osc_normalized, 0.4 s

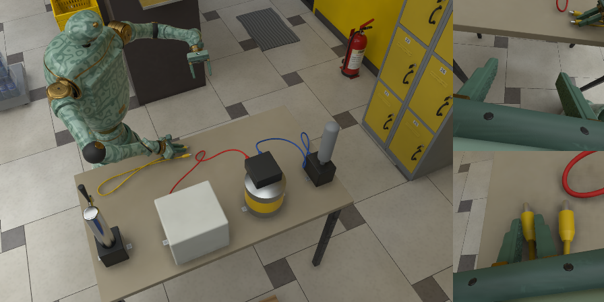R 517 -65 17, 51 64 -58, 78 -62 0, 17. L 471 318 171, 48 -66 -57, -81 -58 -1, 78. Base. Camera 1220 -1109 1564, -25 56 -79, 93 37 -3

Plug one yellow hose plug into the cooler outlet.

[-0.001, -0.012, 0.087, 0.000, 0.000, 0.000, 1.00, 0.000, 0.000, 0.000, 0.000, 0.000, 0.000, -0.41, 0.000, 0.000, 0.000]
